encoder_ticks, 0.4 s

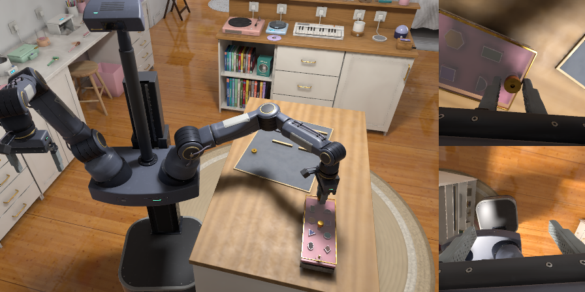R joints -12 10 14 67 -22 110 20, 397 -203 1284, 0 0 -100, 0 -100 0, 110. L joints -78 -57 -88 64 -77 94 -123, 255 709 959, 0 0 -100, -100 -5 0, 32. Torso joints 532. Base. Camera 1144 317 1983, -76 1 -65, 2 100 -1
1911,2167,2207,2814,1800,3303,2273,110,1158,1404,1043,2775,1175,3117,643,32,532,0,0,2048

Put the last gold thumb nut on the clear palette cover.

1911,2167,2207,2814,1800,3303,2273,110,1160,1419,1051,2767,1186,3130,642,32,532,0,0,2048
